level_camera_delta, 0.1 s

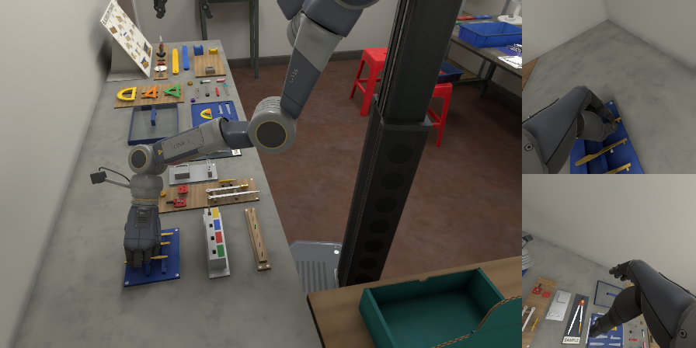R -181 231 907, 0 100 0, -100 0 7, 96, tips 15 -12 123, 21 106 124, 4 106 125, -13 107 122, -28 104 102. L -296 676 533, -25 97 -5, -20 0 98, 0, tips 15 -38 125, 17 -53 126, 6 -43 74, -10 -40 66, -22 -39 59. Base. Camera 700, 0 62 78, 100 0 0

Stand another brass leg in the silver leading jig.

R500500500 L500500500500500501500t500498499i500503499m500500497r500500498l501499498 B500500500
